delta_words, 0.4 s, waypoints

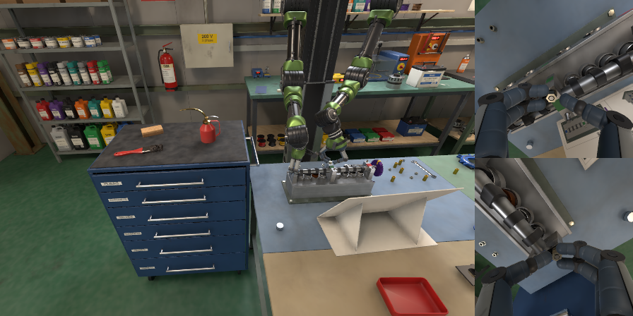R 263 646 852, 0 100 0, -47 0 -88, 5, tips 0 -11 129, 12 12 131, -12 10 130. L 447 644 908, 0 100 1, 83 1 -56, 16, tips 0 16 129, 12 -15 130, -12 -18 130. Base. Camera 802, -1 56 83, 100 2 0

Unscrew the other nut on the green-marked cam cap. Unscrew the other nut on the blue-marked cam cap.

R up 4 near 1 cw 30 open 17t500491500i500510500m500509500 L left 4 down 1 near 3 cw 59 close 6t500498500i500504500m500505500 B500500500
